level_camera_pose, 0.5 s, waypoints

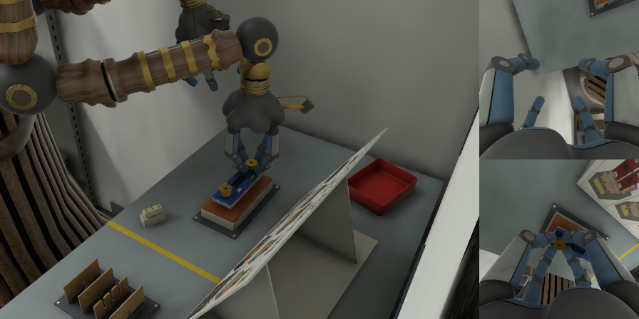R 40 598 797, 0 100 0, -74 0 -68, 24, tips 0 -22 180, 23 0 180, 0 22 180, -22 0 180. L -48 512 1053, 29 95 -8, -8 -6 -100, 108, tips 0 64 179, 64 0 179, 0 -64 179, -64 0 179. Base. Camera 1485, 1 60 80, 100 -2 0
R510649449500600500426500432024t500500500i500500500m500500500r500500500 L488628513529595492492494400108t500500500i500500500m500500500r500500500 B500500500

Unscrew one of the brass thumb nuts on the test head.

R510650449500600500442500418008t500503496i493500495m500495495r505500495
